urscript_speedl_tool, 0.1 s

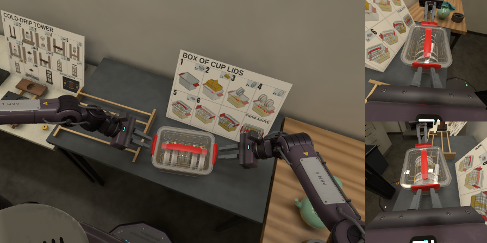R 187 814 317, -78 62 11, 14 0 99, 21. L -81 815 353, 78 62 -11, -14 0 -99, 20. Base. Camera 944, 5 88 48, 100 -6 0

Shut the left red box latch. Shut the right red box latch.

speedl(in_tool([-0.003, 0.002, -0.173, 0.01, 0.02, -0.02]), a=5) # right
rq_move(113) # right
speedl(in_tool([-0.002, 0.005, -0.182, 0.00, 0.00, 0.00]), a=5) # left
rq_move(116) # left
set_base([0.000, 0.000, 0.00])
